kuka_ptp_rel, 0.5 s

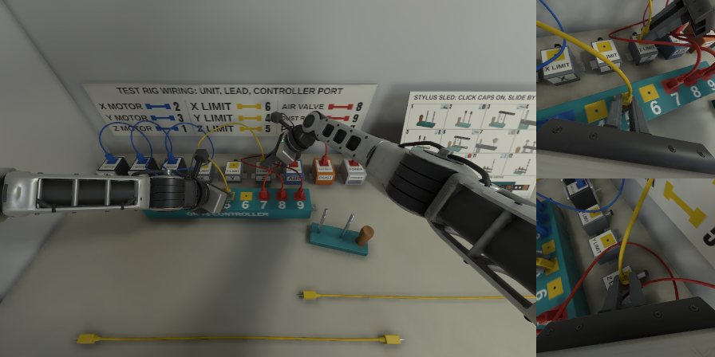R joints 65 5 -74 31 104 -53 -67, 614 8 58, 18 63 -75, 97 -26 1, 13. L joints 72 46 -107 109 26 -40 65, 481 115 62, 57 -34 -75, -51 -86 -1, 13. Torso joints 439. Base. Head 0 48. Camera 115 0 530, 67 0 -74, 0 -100 0

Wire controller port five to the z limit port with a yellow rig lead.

R: PTP_REL {A1 0.27, A2 2.38, A3 -0.76, A4 5.03, A5 -1.15, A6 0.48, A7 3.33}
R: GRIP(25.8)
L: PTP_REL {A1 0.56, A2 0.57, A3 0.26, A4 1.41, A5 0.35, A6 -1.00, A7 -0.08}
L: GRIP(25.8)
